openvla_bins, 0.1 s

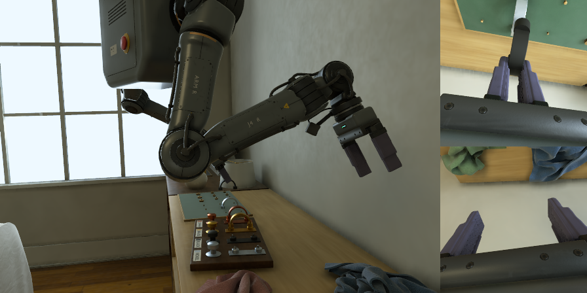R 332 44 722, 42 90 -11, -14 19 97, 94. L 35 152 1581, 52 84 16, -16 -9 98, 18. Base. Camera 448, -3 -100 -9

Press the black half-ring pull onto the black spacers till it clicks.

128 128 128 128 128 128 255 129 129 107 128 131 128 0 128 128 128
